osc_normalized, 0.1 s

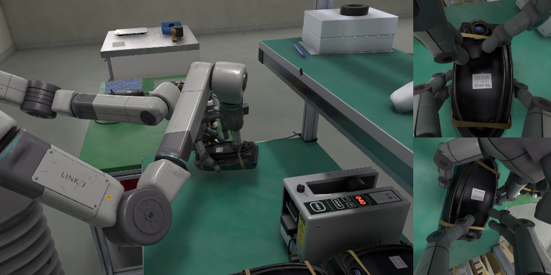R 684 -253 873, 31 27 -91, 44 81 39, 24, tips 0 -23 146, 12 19 147, -12 18 146. L 655 -229 816, 36 -53 -77, -83 -56 0, 92, tips 0 56 145, 12 -55 147, -12 -52 147. Camera 39 -840 1356, 60 64 -48, 71 -70 -5

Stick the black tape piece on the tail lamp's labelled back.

[-0.002, 0.008, 0.004, 0.000, 0.000, 0.000, 0.60, 0.000, 0.007, 0.001, 0.000, 0.000, 0.000, 0.000, 0.000, 0.000, 0.000, 0.000, 0.000, 0.000, 0.000, 0.000, -0.22, 0.000, 0.000, 0.000, 0.000, 0.000, 0.000, 0.000, 0.000, 0.000]
